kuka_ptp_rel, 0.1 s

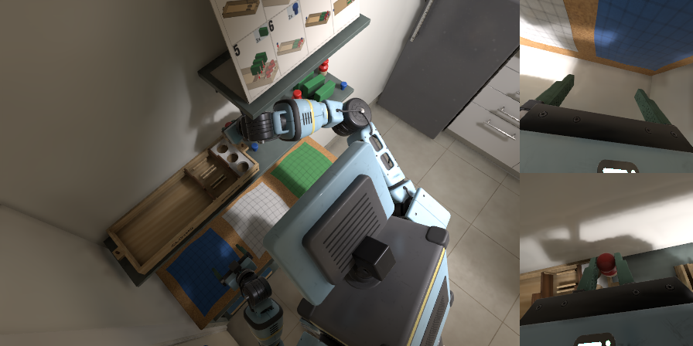R joints 146 28 -87 83 -110 90 64, 665 -185 1193, 69 -16 -71, -22 -98 0, 30. L joints 39 16 -27 135 0 -83 23, 501 140 856, 80 -17 -57, 20 98 -1, 110. Torso joints 368. Base. Camera 253 212 1978, 27 -35 -90, -84 -54 -4

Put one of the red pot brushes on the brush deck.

R: PTP_REL {A1 -0.26, A2 -2.66, A3 -0.03, A4 -2.09, A5 -0.36, A6 0.00, A7 0.60}
R: GRIP(23.9)
